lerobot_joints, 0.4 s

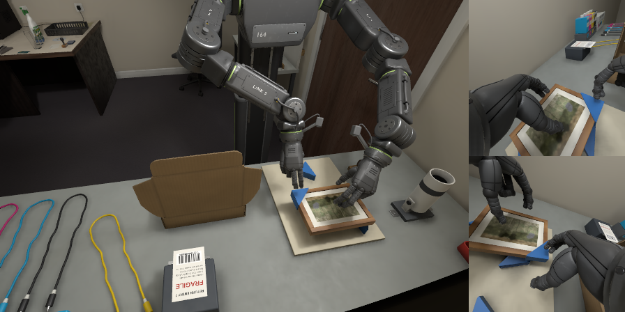R joints 80 22 -115 89 43 -56 120, 561 -41 121, -2 30 -95, 92 -37 -14, 60, tips 12 3 105, 20 76 106, 5 75 105, -8 34 56, -18 33 50. L joints 68 15 -87 42 112 -37 -15, 655 34 141, -19 -37 -91, -87 50 -2, 61, tips 13 -3 105, 20 -76 106, 5 -76 106, -8 -34 56, -18 -33 50. Torso joints 885. Base. Camera 996 -326 650, -72 14 -68, 18 98 0
{"right_j1.pos": 80.2, "right_j2.pos": 21.9, "right_j3.pos": -114.7, "right_j4.pos": 88.7, "right_j5.pos": 42.8, "right_j6.pos": -55.8, "right_j7.pos": 119.6, "right_grip.pos": 74, "right_thumb_x.pos": 12.3, "right_thumb_y.pos": 2.9, "right_thumb_z.pos": 104.8, "right_index_x.pos": 19.9, "right_index_y.pos": 75.6, "right_index_z.pos": 105.6, "right_middle_x.pos": 5.4, "right_middle_y.pos": 75.4, "right_middle_z.pos": 105.0, "right_ring_x.pos": -8.0, "right_ring_y.pos": 33.8, "right_ring_z.pos": 55.6, "right_little_x.pos": -17.5, "right_little_y.pos": 33.2, "right_little_z.pos": 50.1, "left_j1.pos": 67.8, "left_j2.pos": 15.1, "left_j3.pos": -87.1, "left_j4.pos": 42.1, "left_j5.pos": 112.4, "left_j6.pos": -37.2, "left_j7.pos": -14.7, "left_grip.pos": 75, "left_thumb_x.pos": 12.9, "left_thumb_y.pos": -3.0, "left_thumb_z.pos": 104.8, "left_index_x.pos": 19.7, "left_index_y.pos": -76.2, "left_index_z.pos": 105.5, "left_middle_x.pos": 4.7, "left_middle_y.pos": -76.3, "left_middle_z.pos": 105.6, "left_ring_x.pos": -8.5, "left_ring_y.pos": -33.7, "left_ring_z.pos": 55.6, "left_little_x.pos": -18.1, "left_little_y.pos": -32.6, "left_little_z.pos": 50.3, "t1.pos": 884.6, "forward.pos": 0.0, "left.pos": 0.0, "turn_left.pos": 0.0}

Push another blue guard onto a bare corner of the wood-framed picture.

{"right_j1.pos": 84.7, "right_j2.pos": 17.5, "right_j3.pos": -120.8, "right_j4.pos": 92.7, "right_j5.pos": 43.9, "right_j6.pos": -47.1, "right_j7.pos": 98.0, "right_grip.pos": 75, "right_thumb_x.pos": 12.1, "right_thumb_y.pos": 2.9, "right_thumb_z.pos": 104.7, "right_index_x.pos": 20.3, "right_index_y.pos": 76.2, "right_index_z.pos": 105.5, "right_middle_x.pos": 5.4, "right_middle_y.pos": 75.0, "right_middle_z.pos": 105.0, "right_ring_x.pos": -8.1, "right_ring_y.pos": 33.8, "right_ring_z.pos": 55.6, "right_little_x.pos": -17.3, "right_little_y.pos": 33.2, "right_little_z.pos": 50.2, "left_j1.pos": 68.0, "left_j2.pos": 15.5, "left_j3.pos": -87.2, "left_j4.pos": 42.9, "left_j5.pos": 112.4, "left_j6.pos": -37.4, "left_j7.pos": -14.2, "left_grip.pos": 75, "left_thumb_x.pos": 13.0, "left_thumb_y.pos": -3.5, "left_thumb_z.pos": 104.8, "left_index_x.pos": 20.1, "left_index_y.pos": -75.5, "left_index_z.pos": 105.3, "left_middle_x.pos": 4.7, "left_middle_y.pos": -76.1, "left_middle_z.pos": 105.6, "left_ring_x.pos": -8.6, "left_ring_y.pos": -33.8, "left_ring_z.pos": 54.9, "left_little_x.pos": -17.6, "left_little_y.pos": -32.5, "left_little_z.pos": 49.5, "t1.pos": 885.2, "forward.pos": -0.2, "left.pos": 0.1, "turn_left.pos": 0.0}
